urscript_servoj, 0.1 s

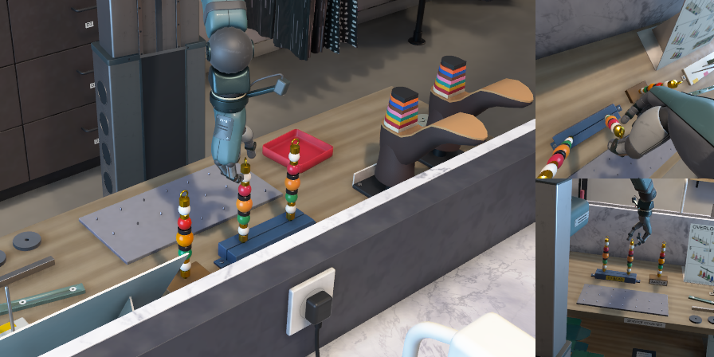R joints 17 78 54 48 43, 655 -145 199, -31 52 -80, 40 -69 -60, 20, tips 15 23 125, 15 71 125, 7 44 74. Torso joints 936. Base. Camera 1838 -828 1048, -72 44 -54, 50 86 4
servoj([0.2951, 1.3618, 0.9495, 0.8323, 0.7471])
rq_move(203)
set_thumb([0.015, 0.023, 0.125])
set_index([0.015, 0.071, 0.125])
set_middle([0.007, 0.044, 0.074])
set_torso([0.936])
set_base([0.000, 0.000, 0.0000])

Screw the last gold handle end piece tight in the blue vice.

servoj([0.2747, 1.4225, 0.8176, 0.9025, 0.2610])
rq_move(202)
set_thumb([0.015, 0.022, 0.125])
set_base([0.000, 0.000, -0.0006])
